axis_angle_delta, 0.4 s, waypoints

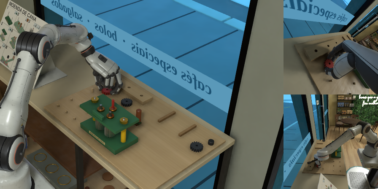R 698 248 33, 1 0 -100, 49 -87 0, 36, tips 21 37 176, 33 94 178, 9 94 177, -14 58 90, -30 56 81. Base. Camera -379 -1063 1176, 58 58 -57, 73 -68 5

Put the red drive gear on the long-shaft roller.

position: 0.0 -0.1 0.8; rotation: -0.17 0.08 -0.98 0.5; gripper: 2.1; thumb: 0.2 2.5 -0.7; index: -0.2 -1.2 -0.3; middle: -0.1 -1.2 -0.4; ring: 0.0 0.0 -0.5; little: 0.0 0.1 -0.4
base: 0.0 0.0 0.0
